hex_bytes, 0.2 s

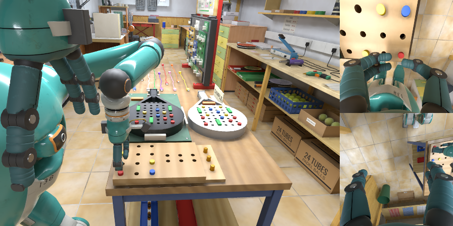R -123 136 220, 0 100 0, 4 0 100, 126, tips 0 -75 146, 12 74 147, -12 74 147. L -122 398 480, 0 100 1, 9 1 -100, 18, tips 0 19 129, 12 -17 130, -12 -17 131. Base. Camera 445, 2 44 90, 100 -4 0

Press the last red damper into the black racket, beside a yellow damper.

8008008008008008000008008008008008008008008008007FA8728C3800800800DA0800800800800800800800800800800800800
